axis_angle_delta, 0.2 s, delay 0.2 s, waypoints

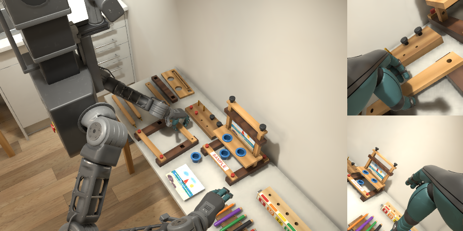R 236 -562 372, 39 14 -91, 86 30 41, 96, tips 15 -12 123, 21 106 124, 4 106 125, -13 107 122. L 482 28 44, 6 1 -100, -100 -5 -6, 41, tips 15 -18 124, 23 -74 125, 6 -74 125, -10 -41 61. Base. Camera -114 -946 1366, 34 59 -73, 85 -53 -3

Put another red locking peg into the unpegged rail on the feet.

right position: 0.0 0.0 -0.1; rotation: 0.01 0.11 0.99 0.5; thumb: 0.0 0.0 0.0; ring: 0.0 0.0 0.0
left position: 0.0 0.0 2.5; gripper: 4.0; thumb: 0.0 -0.2 0.0; index: 0.0 0.0 0.0; middle: 0.0 0.0 0.0; ring: 0.0 0.0 0.5
base: 0.0 0.0 0.0
